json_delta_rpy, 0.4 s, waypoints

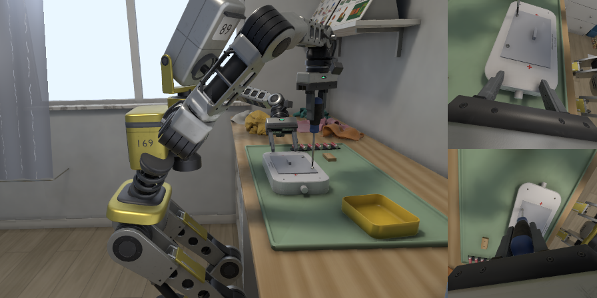R 413 -61 214, 0 0 -100, -87 -50 0, 29. L 368 142 63, 0 -75 -66, -100 0 0, 70. Base. Camera 136 -999 383, 1 96 -27, 100 -2 -2

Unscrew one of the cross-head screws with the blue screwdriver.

{"right": {"position": {"x": 0.4, "y": 0.1, "z": -7.0}, "rotation": {"roll": 0.0, "pitch": 0.0, "yaw": -5.4}, "grip": 0.00}, "left": {"position": {"x": -0.9, "y": 0.7, "z": -7.9}, "rotation": {"roll": 0.9, "pitch": 0.2, "yaw": -0.2}}, "base": {"forward": 0.2, "left": 0.1, "turn_left": 0.0}}
